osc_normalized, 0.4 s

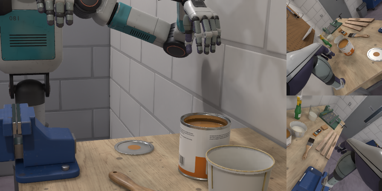R 623 47 323, 0 0 -100, 100 0 0, 93, tips 15 -10 122, 21 103 119, 4 105 123, -13 105 119, -28 101 98. L 467 407 235, 13 -1 -99, -99 6 -13, 79, tips 15 0 122, 21 -94 122, 4 -94 123, -12 -95 120, -28 -94 102. Camera 1456 -49 379, -92 29 -24, 30 95 2

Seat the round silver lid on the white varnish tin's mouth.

[0.000, 0.000, 0.000, 0.000, 0.000, 0.000, -1.00, 0.000, 0.000, 0.000, 0.000, 0.000, 0.000, 0.000, 0.000, 0.000, 0.000, 0.000, 0.000, 0.000, 0.000, 0.000, 0.248, -0.378, -0.285, -0.004, -0.094, -0.140, -0.05, 0.000, -0.059, 0.000, 0.000, 0.086, -0.001, 0.000, 0.087, 0.000, 0.000, 0.092, 0.000, 0.004, 0.058, 0.020]
